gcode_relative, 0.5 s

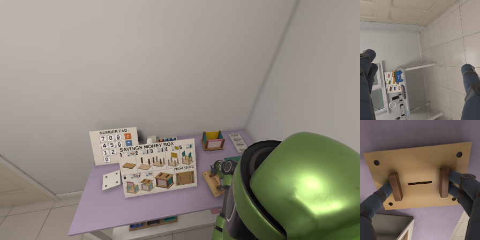R 297 -456 45, 0 0 -100, -97 23 0, 83, tips 0 -51 145, 12 49 146, -12 49 146. L 446 488 201, 72 53 -44, -36 -26 -90, 126, tips 0 75 145, 12 -74 147, -12 -74 147. Base. Head -35 40. Camera 101 -49 834, 63 -44 -64, -57 -82 0

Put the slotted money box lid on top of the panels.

T1 G91 G1 X0.5 Y-0.6 Z4.8 A0.0 B0.0 C0.0 S68.1
